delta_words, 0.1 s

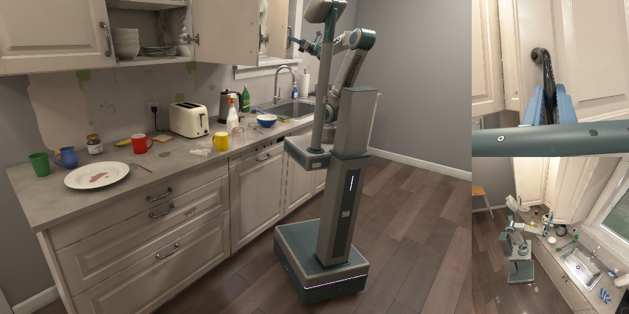R 323 3 1769, -90 -40 16, 17 0 98, 14. Base. Camera 1508, 0 40 91, 100 1 0

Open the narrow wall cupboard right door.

R right 46 up 2 away 29 tipnear 1 ccw 1 tipright 1 close 14 B500500500
